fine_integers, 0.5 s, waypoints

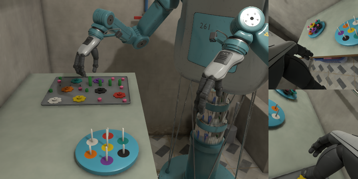R 435 -364 942, 0 0 -100, 100 3 0, 41, tips 15 19 124, 24 74 126, 6 74 125. L 388 132 991, 0 0 -100, -100 0 0, 96, tips 15 12 123, 21 -106 124, 4 -106 125. Base. Camera 931 357 1290, -65 -61 -44, -69 72 2
43545,-36359,94158,-21835,-22582,-53,4053,1519,1850,12448,2351,7376,12564,650,7431,12540,38801,13168,99054,22215,-22196,-6,9600,1522,1199,12310,2118,-10567,12424,410,-10621,12529,0,0,0

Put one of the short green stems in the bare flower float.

36740,-47747,83091,-21251,-23138,56,3393,1523,2173,12449,2353,7142,12564,652,7163,12538,38804,13173,99048,22223,-22199,-13,9600,1522,1199,12310,2118,-10567,12423,410,-10621,12529,1,-6,2
